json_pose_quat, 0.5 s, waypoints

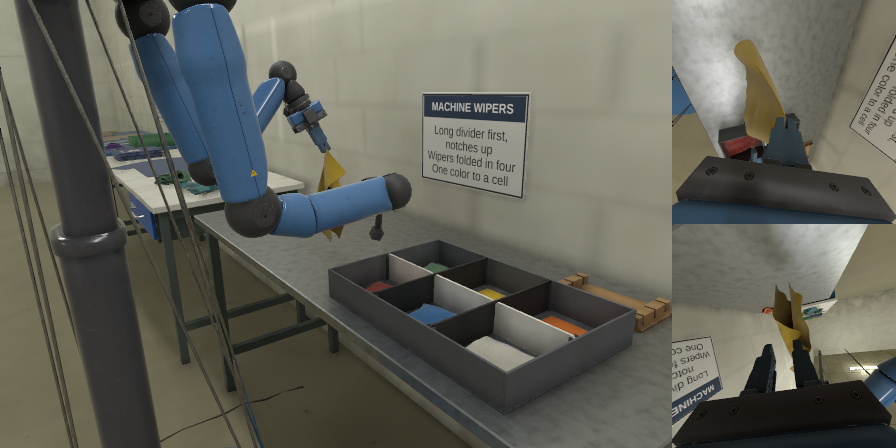R 496 4 210, 22 93 -31, -97 23 0, 26. L 513 193 325, 40 -22 -89, 89 -14 43, 2. Base. Camera -170 -996 512, 49 82 -29, 85 -52 -5
{"right": {"position": [0.496, 0.004, 0.210], "rotation": [0.461, -0.501, 0.634, 0.367], "gripper": 0.026}, "left": {"position": [0.513, 0.193, 0.325], "rotation": [0.217, 0.750, 0.618, 0.088], "gripper": 0.002}, "base": [0.000, 0.000, 0.000]}

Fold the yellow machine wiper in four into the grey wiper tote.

{"right": {"position": [0.495, 0.005, 0.210], "rotation": [0.461, -0.502, 0.634, 0.366]}, "left": {"position": [0.512, 0.194, 0.326], "gripper": 0.000}, "base": [-0.076, 0.083, 0.002]}
